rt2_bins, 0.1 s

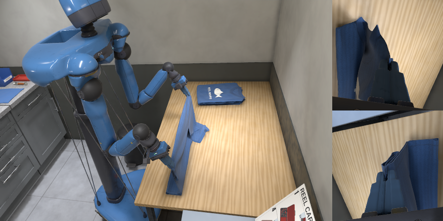R 436 -316 209, 50 0 -86, -86 0 -50, 4. L 437 309 210, 50 0 -86, 86 0 50, 3. Base. Camera 673 -1120 1096, -22 79 -57, 98 19 -11

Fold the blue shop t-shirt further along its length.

0 125 128 129 128 126 128 255 125 128 129 128 127 128 255 128 128 128
